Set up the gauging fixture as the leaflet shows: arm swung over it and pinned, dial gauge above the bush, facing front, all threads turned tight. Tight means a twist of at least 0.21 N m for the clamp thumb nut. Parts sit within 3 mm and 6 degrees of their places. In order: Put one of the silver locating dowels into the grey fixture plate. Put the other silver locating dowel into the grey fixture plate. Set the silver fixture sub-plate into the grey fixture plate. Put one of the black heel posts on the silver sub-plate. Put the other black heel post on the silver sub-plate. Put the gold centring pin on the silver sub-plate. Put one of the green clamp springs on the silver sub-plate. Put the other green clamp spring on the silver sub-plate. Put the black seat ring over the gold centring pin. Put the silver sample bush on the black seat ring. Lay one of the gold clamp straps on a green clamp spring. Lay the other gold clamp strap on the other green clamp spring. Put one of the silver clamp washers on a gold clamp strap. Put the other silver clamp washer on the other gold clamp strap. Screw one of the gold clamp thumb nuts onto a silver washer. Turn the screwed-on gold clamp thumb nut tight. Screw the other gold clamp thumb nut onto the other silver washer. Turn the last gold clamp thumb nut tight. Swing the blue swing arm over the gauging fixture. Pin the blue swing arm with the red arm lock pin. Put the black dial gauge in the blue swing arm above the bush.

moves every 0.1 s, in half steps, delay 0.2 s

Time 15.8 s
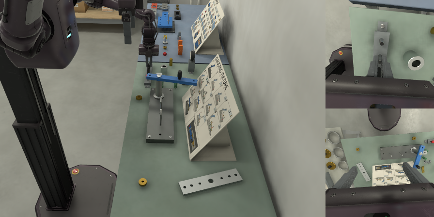C540 R479604458500600500502500600110e440536393 L489720602500600500600500497009e420624609

R506536451502478499500e472498479 L498440494e503466513
R509552433502468499500e475508466 L498418491e507444520
R511562420502460499500e485524458 L500400482e511434519
R513568416500454500500e497538453 L502394467e512438514
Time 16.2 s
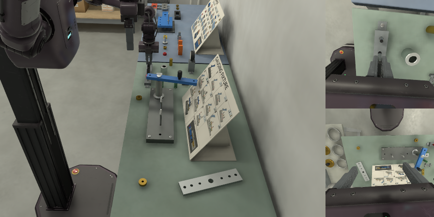C540 R481610451500600500489500599094e434537388 L489710602500600500600500497009e420616612

R512558430500460500500e502538462 L502414465e512460508
R507540452499472498500e501526476 L500446466e514484501
R503528466499478498500 L500464469e514494498
R503526469499480498500 L500466469e517484499
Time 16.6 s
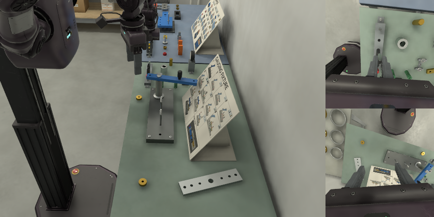C540 R484623435499600501460499592072e433544379 L490691595500600501600500497009e421606614

R503528466499482498500 L502466467e524476498
R504534461500478500500 L503468456e529474497
R505544456500474500500 L504472442e536478493
R507548455500472500500 L507474434e542478491
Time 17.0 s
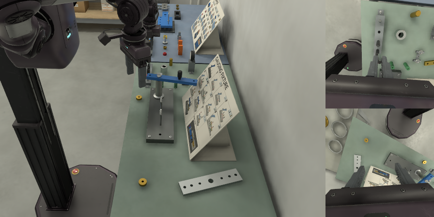C540 R485630428500600500446500584072e432548375 L491684588500600500600500498009e425601614

R507554452500468500500 L507478427e547482487
R509572448499460498500e511552470 L507484408e560488478
R508590447499454498500e516572463 L509492389e580490467
R506602448500450500500e513574466 L512496380e591482456
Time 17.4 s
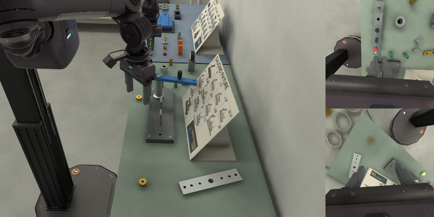C540 R487642418500600500428499569072e433556369 L492679573500600500600500498009e435597612

R507606455502448499500e514576473 L512498378e594468445
R504606468500450497500e516578479 L511500379e594456432
R499600477499452498500e518572487 L508502381e594448419
R497588487499456498500e519558495 L508502384e583454412
